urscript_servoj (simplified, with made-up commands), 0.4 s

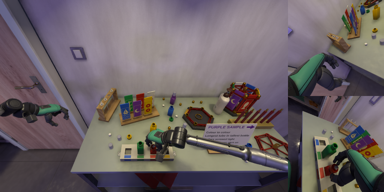R joints 43 45 -82 107 34 -41 25, 380 -52 883, 0 -2 -100, 67 74 -1, 35, tips 14 22 124, 24 72 125, 6 71 125, -10 40 65, -22 40 57. L joints 40 74 -57 76 109 -41 -47, 484 459 968, 1 0 -100, -86 50 -1, 39, tips 15 -20 124, 24 -74 126, 6 -73 125, -10 -40 66, -21 -39 60. Torso joints 422. Base. Head 0 40. Camera 87 0 1490, 76 0 -65, 0 -100 0
right: servoj([0.7425, 0.7899, -1.4310, 1.8626, 0.6001, -0.7163, 0.4367])
right: rq_move(163)
right: set_thumb([0.014, 0.022, 0.124])
right: set_index([0.024, 0.072, 0.125])
right: set_middle([0.006, 0.071, 0.125])
right: set_ring([-0.010, 0.040, 0.065])
right: set_little([-0.022, 0.040, 0.057])
left: servoj([0.6914, 1.2831, -1.0023, 1.3248, 1.9007, -0.7096, -0.8181])
left: rq_move(152)
left: set_thumb([0.015, -0.020, 0.124])
left: set_index([0.024, -0.074, 0.126])
left: set_middle([0.006, -0.073, 0.125])
left: set_ring([-0.010, -0.040, 0.066])
left: set_little([-0.021, -0.039, 0.060])
set_torso([0.422])
set_base([0.000, 0.000, 0.0000])
set_head([-0.0004, 0.7053])

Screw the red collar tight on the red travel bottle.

right: servoj([0.7551, 0.7907, -1.4394, 1.8547, 0.6344, -0.7016, 0.3992])
right: rq_move(175)
right: set_thumb([0.015, 0.025, 0.124])
right: set_index([0.024, 0.068, 0.125])
right: set_middle([0.007, 0.067, 0.125])
right: set_little([-0.021, 0.039, 0.060])
left: servoj([0.6915, 1.2824, -1.0023, 1.3240, 1.9008, -0.7098, -0.8185])
left: rq_move(153)
left: set_ring([-0.010, -0.040, 0.065])
